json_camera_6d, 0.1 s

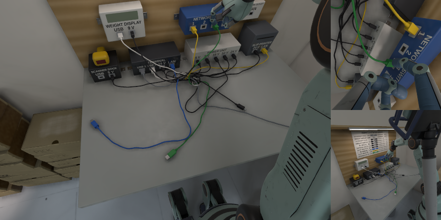R 209 -323 604, -16 7 98, -16 -99 5, 34, tips 0 28 102, 20 11 147, -20 11 146. Base. Head -15 56. Camera 1371, 0 -56 -83
{"arm": {"position": [0.209, -0.323, 0.604], "rotation": [-0.973, 0.155, -0.169, -0.165, -0.985, 0.048], "gripper": 0.034, "thumb": [0.000, 0.028, 0.102], "index": [0.020, 0.011, 0.147], "middle": [-0.020, 0.011, 0.146]}, "base": [0.000, 0.000, 0.000], "head": [-0.259, 0.976]}

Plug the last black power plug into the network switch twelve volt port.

{"arm": {"position": [0.221, -0.297, 0.579], "rotation": [-0.994, -0.045, -0.101, 0.029, -0.987, 0.155], "gripper": 0.033, "thumb": [0.000, 0.028, 0.102], "index": [0.020, 0.011, 0.147], "middle": [-0.020, 0.011, 0.146]}, "base": [0.000, 0.000, 0.000], "head": [-0.259, 0.976]}
